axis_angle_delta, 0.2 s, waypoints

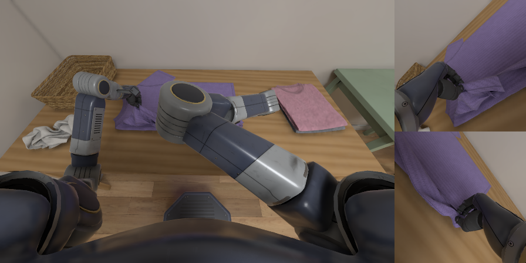R 478 -176 861, -11 -4 -99, 95 29 -12, 1, tips 17 43 122, 22 60 125, 4 58 125, -13 55 122, -28 57 109. L 532 278 924, 1 0 -100, -99 11 -1, 0, tips 13 -45 121, 17 -56 125, 4 -54 124, -12 -51 122, -28 -53 110. Base. Head 0 58. Camera 102 2 1385, 53 0 -85, 0 -100 0

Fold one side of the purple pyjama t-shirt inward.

right position: 0.1 0.0 0.0; gripper: 0.0; thumb: 0.2 2.9 -1.6; index: -0.2 -1.9 -0.8; middle: 0.1 -0.9 -0.4; ring: 0.0 -0.1 -0.1; little: 0.0 0.0 0.0
left position: 0.2 0.0 0.0; thumb: 0.7 -2.7 -1.5; index: 0.2 1.9 -0.8; middle: 0.1 0.7 -0.3; ring: 0.0 0.0 0.0; little: 0.0 0.0 0.0
base: 0.0 0.0 0.0
